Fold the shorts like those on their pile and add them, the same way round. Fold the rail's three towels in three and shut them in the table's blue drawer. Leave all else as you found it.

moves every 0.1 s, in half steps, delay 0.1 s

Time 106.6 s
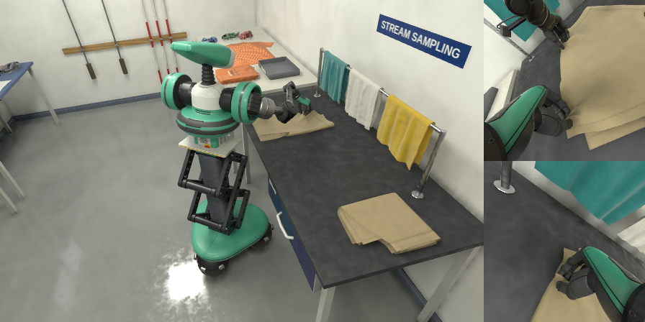C538 R587749692500600500600500499008t514532625i521554626m504556625r487551622l472552609e547699607 L512749695500600500403500475006t515466625i521441626m504449626r487449622l472447609e405697677

R498506500t501503499m500495500 Lt500497499i500507499m500502499
Ri500498499m500494500 L500508502i500507499
Rm500494499 Li500507499
Rt503519495i499492497m500497498r500499500 Lt500494499i500504499m500502499
Rt505534486i498483493m501494495 Lt502479493i499510496m501506497
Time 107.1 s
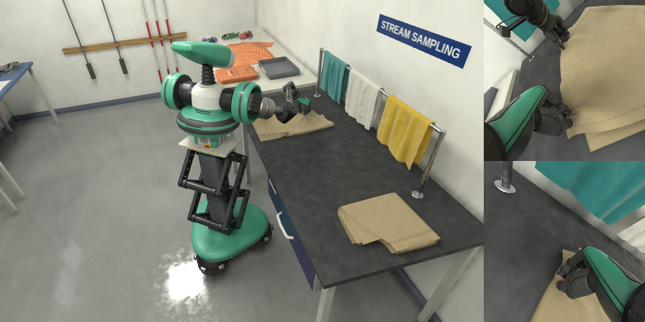C538 R586749692500600500600500499003t514533625i521551626m504550626r487547621l472549609e547699607 L513749695500600500403500475002t515466625i521448626m504451626r487453622l472451609e405697677

R498506500t507544476i497477488m501490493 Lt504464484i498516492m501510495
Lt506455475i498522488m502514492
Rt507541477i498476488 Lt506455475i497522488
hold
Rt507541477
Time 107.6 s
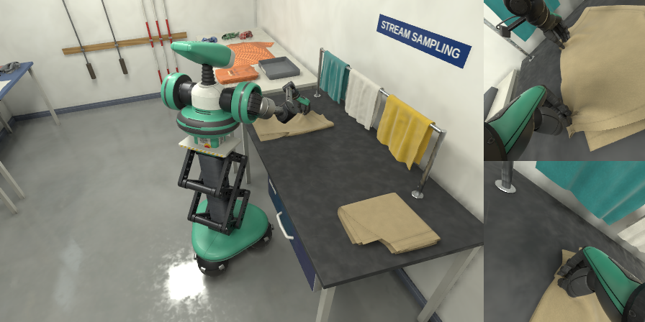C538 R586749692500600500600500499000t514538624i521552626m501551625r487547621l472549609e547699607 L513749695500600500403500475000t515462625i521448626m503453625r487453622l472451609e405697677

Ri497475487
R500502498 L500504498
R500498498 L500498498
R500492498500498500500 L500490498i497526487
R500484498 L500482496
R500478496 L501478494t505461477
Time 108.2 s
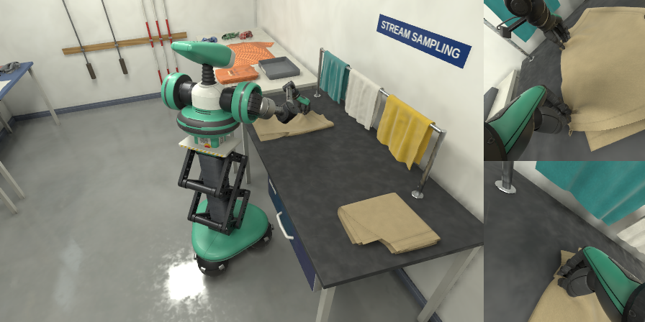C538 R586748692500600500600500500000t514538624i522552626m501551625r487547622l472549609e547699607 L513747695499600500403499475000t516458624i522445627m504457623r487453622l472451609e405697678

R503474492 L501472492i497528486m501508495
R503472490500498502500 L501468490500500498500
R503472490500496502500 L503464488i497529486
R504470486500496500500 L506462483
R504470482500496500500 L507462479
